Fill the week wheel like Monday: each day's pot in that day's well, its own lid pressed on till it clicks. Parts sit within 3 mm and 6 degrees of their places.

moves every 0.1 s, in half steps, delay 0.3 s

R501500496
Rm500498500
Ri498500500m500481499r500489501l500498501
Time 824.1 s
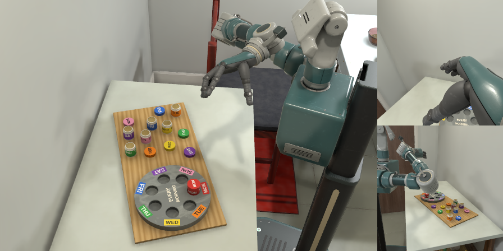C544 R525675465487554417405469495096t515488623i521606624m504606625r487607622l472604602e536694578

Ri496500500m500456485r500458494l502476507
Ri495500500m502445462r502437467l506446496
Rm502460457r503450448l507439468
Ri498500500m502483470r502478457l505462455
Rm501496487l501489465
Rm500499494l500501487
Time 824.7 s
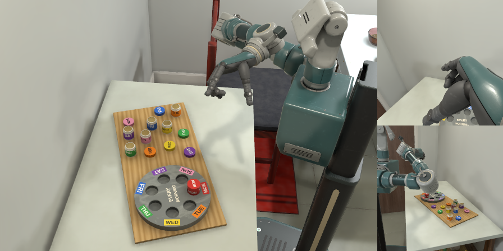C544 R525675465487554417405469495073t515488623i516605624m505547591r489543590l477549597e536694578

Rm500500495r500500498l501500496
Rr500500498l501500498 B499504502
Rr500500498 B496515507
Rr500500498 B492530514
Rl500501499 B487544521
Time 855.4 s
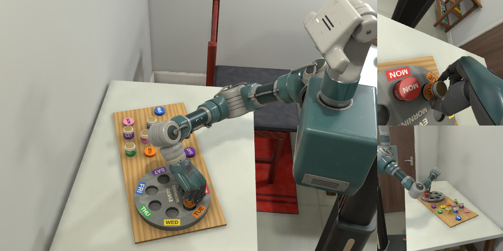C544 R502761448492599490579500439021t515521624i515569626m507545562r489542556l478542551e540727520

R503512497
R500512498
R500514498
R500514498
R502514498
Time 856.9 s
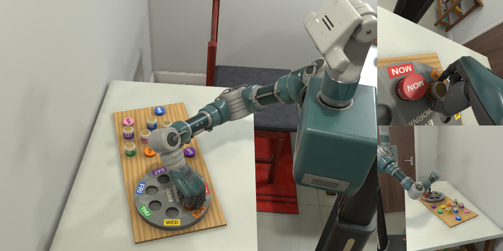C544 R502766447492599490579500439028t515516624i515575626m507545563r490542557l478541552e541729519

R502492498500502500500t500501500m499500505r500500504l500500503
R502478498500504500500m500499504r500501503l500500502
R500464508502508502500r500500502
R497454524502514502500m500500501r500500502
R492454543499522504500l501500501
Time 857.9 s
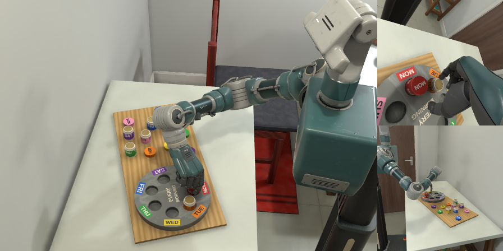C544 R500755460485599492563503422034t515513624i514580626m506544574r490541566l479539559e547725531

R485500575498538508500
R485500575498538508500
R483500576498538508500e558494534
R483502576498538508500
R483502574500538508500
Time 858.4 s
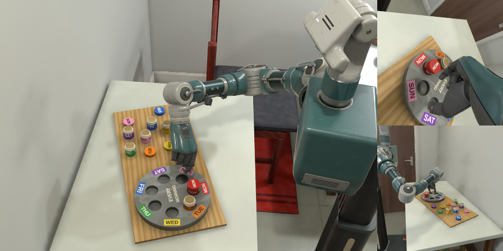C544 R495754481477597497532505406034t515513624i515580626m506544574r490541566l479539559e562722543

R483500574500538508500
R483500574498538508500
R483502576498538508500
R483502576498538508500
R483502576499538506500
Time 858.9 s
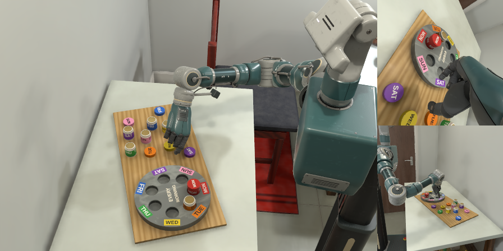C544 R490754502471596505498504400034t515513624i515580626m506544574r490541566l479539559e576719550

R483500574499538506500
R481500574500538508500
R482504570500536508500
R484508562500534508500
R489512549499528506500
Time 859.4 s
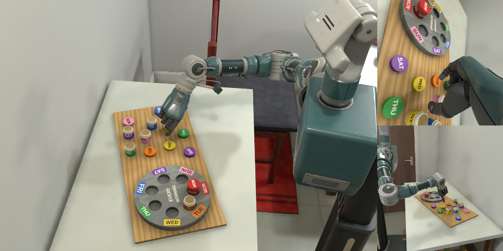C544 R486755523469594514464502407034t515513624i515580626m506544574r490541566l479539559e585715554

R493516531499520504500
R496514516500512502500
R499508504
hold
hold
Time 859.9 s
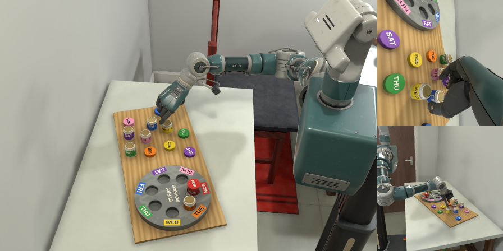C544 R483758535469593521444500417034t515513624i515580626m506544574r490541566l479539559e589715554

R503514497
R503530497
R503538497
R501534496t500503500i501497500
R501528496t500509500i501491500
R500520498t500512500i500488500
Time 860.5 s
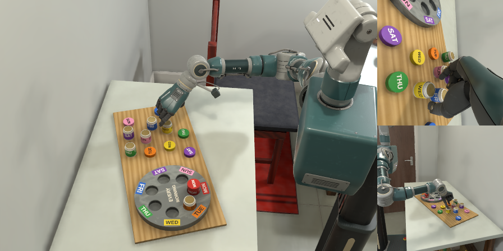C544 R483762535469593521444500417034t515513624i515580626m506544574r490541566l479539559e590717553

R502510498t500511500i500489500
Rt500503500
Ri501495498
R500502498t501506498i501491497m500500497r500500498l500500498
Rt501508498r500500497
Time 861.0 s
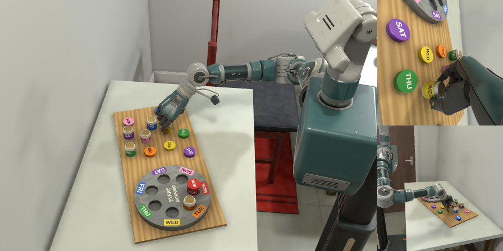C544 R483768535468593521445500417020t515522625i515571626m506543574r490541566l479539559e590718552

Rt502510498i501491498m500500497l501500497
R501496496t501509499i501492499m500500497r500500497
R501480494m500500497r500500497l501501498
R502464490500498500500m500500497l500500498
R505450470502494500500i501491498m500500497r500500497l500500498
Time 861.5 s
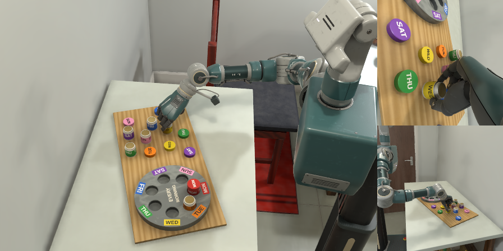C544 R483768535469593521445500417020t515521624i515570625m506544570r490540562l479539556e590719552

R507450444502490500500
R508458420500486500500m500500497r500501497l500501498
R509470406500482500500
R511482400500480500500
R511488396500480500500t501509498m500501498r500501498l500501498
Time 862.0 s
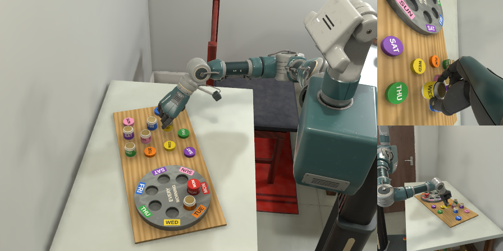C544 R484758525467593519450500413020t515521624i515570625m506544566r490540559l479540553e588717553

R509490397500482500500
R509492397500482500500
R509494397500480500500r499502499
R509494397500480500500
R510494395500480500500
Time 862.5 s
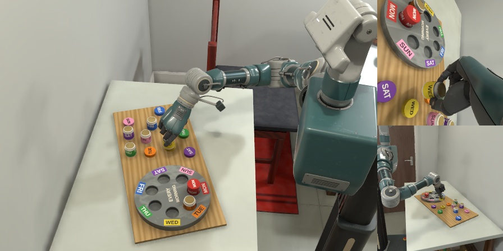C544 R485755498465593513465500406021t515521624i515570625m506545563r490542556l478542551e580722549

R510494395500480500500
R511494398500480500500
R509494399500482502500
R509494397500482502500
R509494399500482500500
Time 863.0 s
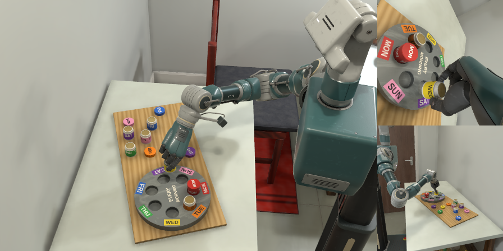C544 R487753471463593507483500401021t515521624i515570625m506545563r490543555l478542551e567730539

R509494408500482500500
R508494420500484500500
R506496438500488500500
R506498454500492500500e476500478
R504498474
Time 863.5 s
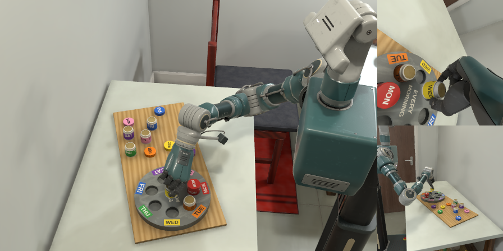C544 R489752447462592501499500400021t515521624i515570625m506545563r490543555l478542551e555735526

R502498490498498500500
hold
hold
hold
hold
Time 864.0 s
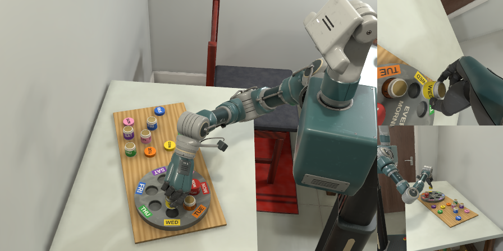C544 R489752441462593499503500400021t515521624i515570625m506545563r490543555l478542551e552735523

R500518498
R500536498
R500546498
R500544500
R500538498
R500528498
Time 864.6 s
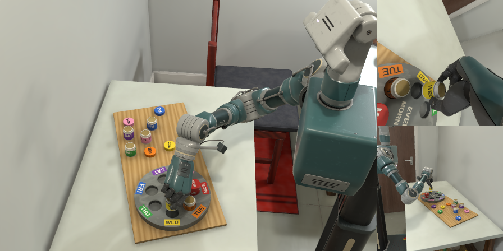C544 R489757441462593498503499400021t515521624i515570625m506545563r490543555l478542551e554736523

R501520496
R502516498t501507499i500494499
R500514498t500503500i500499500
Rt500501500i500502500
R499502496t500499500i501502500
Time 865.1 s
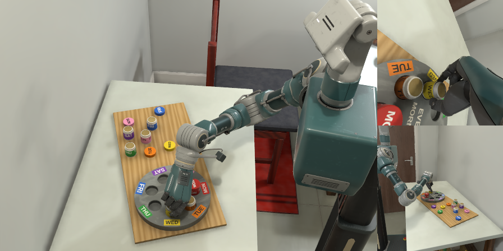C544 R489764441462593498503499400021t515520624i515569625m506545563r490543555l478542551e557738522

Rt499498500i500502500
Rt500498500i500502500
Rt500495500i500506500m500500502r500499501l500499501
Rt500494500i500508500m500499506r500499502
Rt500496500r500498506l501498505
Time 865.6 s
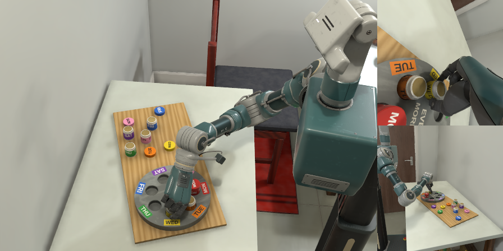C544 R489766441462593499503500400024t515519624i515572625m506545563r490543555l478542551e557739522

Rm500500506r500499504l501499504
R502496498m500500506r500499507
R502482500r500499505l501499503
R499462506502502500500r500499504
R489448522502504500500m500500501l501499502
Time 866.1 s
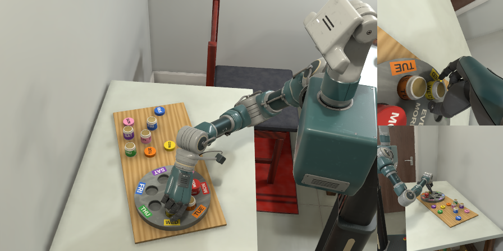C544 R489766441462593499503500400033t515514624i515580625m506544570r490541561l478540555e557739522

R477442540500508500500r500500501l500500502
R465454564500512500500
R455472580500514502500
R449490589502516502500
R447502588502518502500
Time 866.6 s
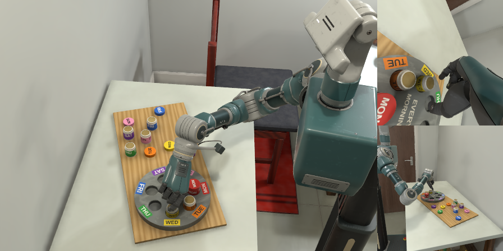C544 R484754449462592501497500400033t515513624i515580625m506544574r490540566l479539559e555734527

R447508588500518502500
R449510589500516500500e510480529
R449510589502516500500
R449510589502516502500
R449512589500518502500
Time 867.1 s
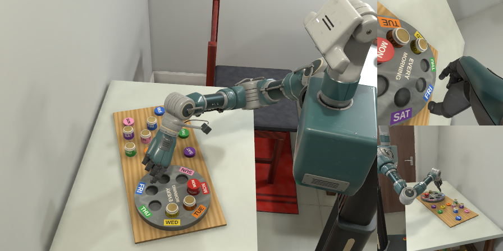C544 R472754471461592506484500401033t515513624i515580625m506544574r490540566l479539559e558729535

R449512587500518502500
R453508580502516502500
R460506569502512502500
R469504554502510502500
R479504538500508500500
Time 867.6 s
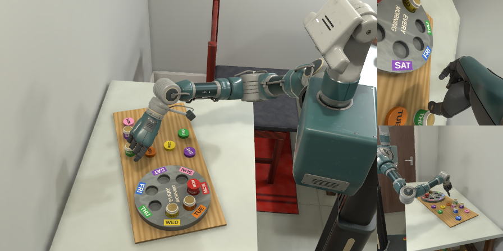C544 R459757496462592512469499405033t515513624i515580625m506544574r490540566l479539559e557725538

R490502518
R497500503
hold
hold
R499514496
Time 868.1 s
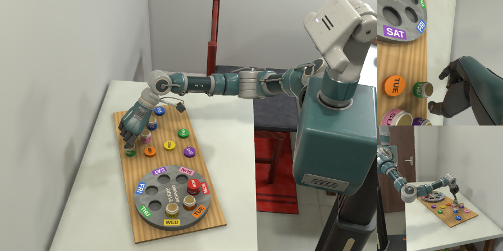C544 R453759507463592514463500407033t515513624i515580625m506544574r490540566l479539559e556724538

R497532495
R497540493
R499534496t500503500i500497500
R501528496t500509500i500492500
R502522498t500512500i500488500
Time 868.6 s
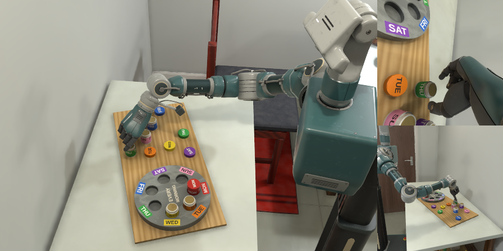C544 R452764506463592515463500407033t515513624i515580625m506544574r490540566l479539559e556726536

Rt500511500i500489500
R500502498t500502499i500497499
Rt501505498i501494498m500500497r500500497l501501498
Rt501507498i501493498
Rt501508499i501492499m500500497r500500497l501501497
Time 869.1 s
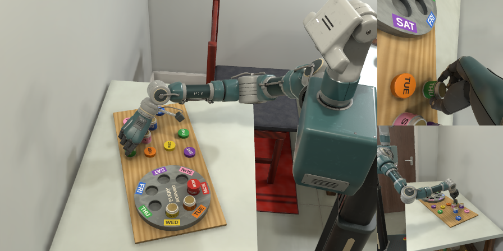C544 R452769506463592515463500407020t515522625i515571626m506544574r490540566l479539559e556727535

Rm500500497r500500497
R503496497m500500497l500500498
R503480497m500500497r500500497l500500498
R504462491m500500497l500500498
R513448472502496502500m500500497r500501497l500501498
R524448448502492500500
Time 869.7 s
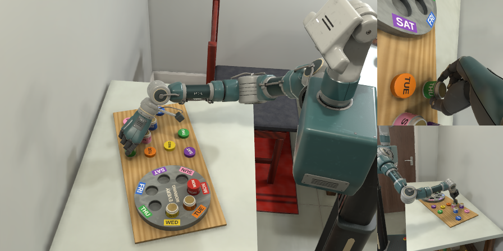C544 R453768506463592515463500407020t515522624i515571625m506544568r490540561l479540555e556727536

R533456426500488500500m500500497r500501497l500501498
R539468410500484500500
R543480403500482500500
R543486401500484500500m500501499r500501499l500501499
R543490403500484500500
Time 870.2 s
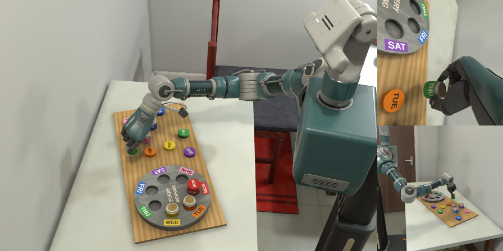C544 R458756492461591512470500404020t515522624i515571625m506544564r490541557l478541552e556726536

R543492401500484498500
R541492403500484498500
R540492405500484500500
R538494414500484500500
R534494424500486500500
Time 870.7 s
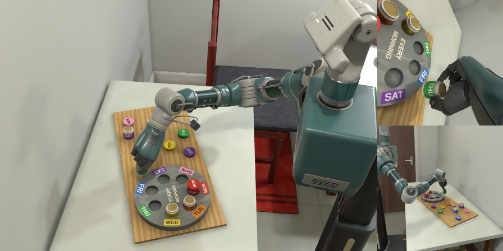C544 R467754469460591507483500401020t515522624i515571625m506545563r490542556l478542551e553730531

R526494438500490500500
R518494455500492500500
R510498476
hold
hold
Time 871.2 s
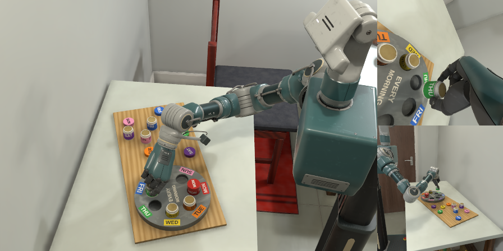C544 R476752448460591502496500400020t515522624i515571625m506545563r490542556l478542551e549732524

hold
hold
R500518498
R500536498
R500546498
R502544498
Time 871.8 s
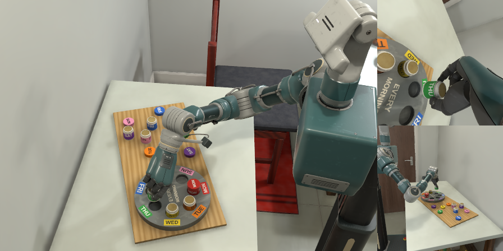C544 R476752448459591502496500400020t515522624i515571625m506545563r490542556l478542551e549733523

R502538498
R503528497
R501520496
R500514498t500506499i500494499r500501500
R500510498t500502500i500498500
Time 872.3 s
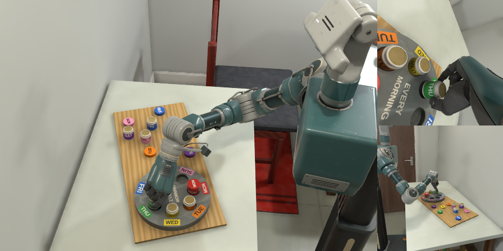C544 R476763448460591502496500400020t515522624i515571625m506545563r490542556l478542551e553736522

Rt500499500i500501500r500499500
Rt500499500i500501500r500499500
R500500498t500498500i500502500
Rt500498500i500502500
Rt500495500i500505500m500500502r500500501l500499501
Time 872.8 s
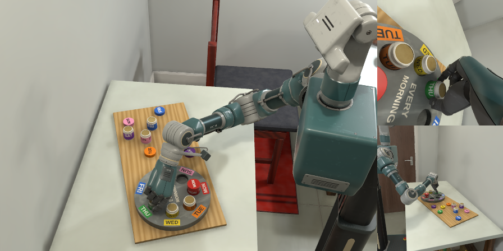C544 R476766448460591502496500400022t515521624i515572625m506545563r490542556l478542551e553737522

Rt500494500i500507500m500499506r500498503
Rt500495500m500498507r500499506l501498505
Rm500499507l501499503
R502494498m500500506r500500503l501499506
R502480498r500500502
